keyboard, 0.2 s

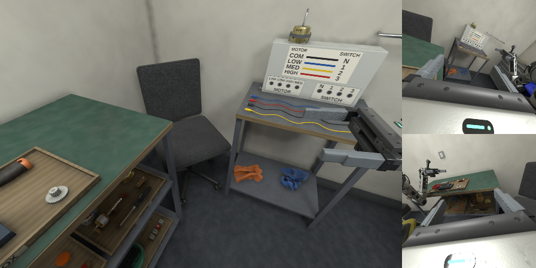R 213 195 245, -97 7 22, 22 -1 98, 110. L -293 180 119, 65 7 75, 74 -25 -62, 110. Base. Head -17 39. Camera 386, 0 63 77, 100 0 0

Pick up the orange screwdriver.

B 16 2 7.2
